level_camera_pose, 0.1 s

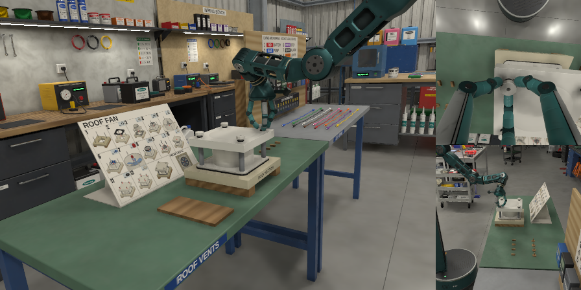R 148 241 1153, 0 100 0, -85 0 -52, 26, tips 0 -21 152, 18 11 153, -19 11 152. Base. Camera 1233, -2 26 97, 100 6 0
R537560538500600500415500448026t500500500i500500500m500500500 B500500500

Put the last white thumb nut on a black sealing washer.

R537560538500600500444500417028t500498500i501501500m499501500
